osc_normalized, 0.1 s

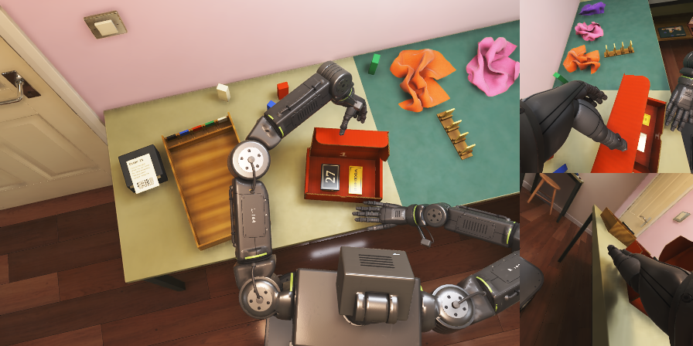R 338 -123 -4, 2 26 -97, 7 96 26, 25, tips 47 87 62, 22 121 81, 4 129 86, -14 119 85, -33 103 71. L 552 1 249, -53 0 -85, -65 64 41, 76, tips 13 5 105, 17 -83 105, 4 -84 105, -10 -85 102, -24 -84 88. Base. Camera 9 156 1448, 30 7 -95, 9 -100 -5

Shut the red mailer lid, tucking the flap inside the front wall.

[0.000, 0.000, 0.000, 0.000, 0.000, 0.000, 0.37, 0.000, 0.000, 0.000, 0.000, 0.000, 0.000, 0.000, 0.000, 0.000, 0.000, 0.000, 0.000, 0.000, 0.000, 0.000, 0.000, 0.000, 0.000, 0.000, 0.000, 0.000, -0.88, 0.000, 0.000, 0.000, 0.000, 0.000, 0.000, 0.000, 0.000, 0.000, 0.000, 0.000, 0.000, 0.000, 0.000, 0.000, 0.000, 0.000, 0.000]
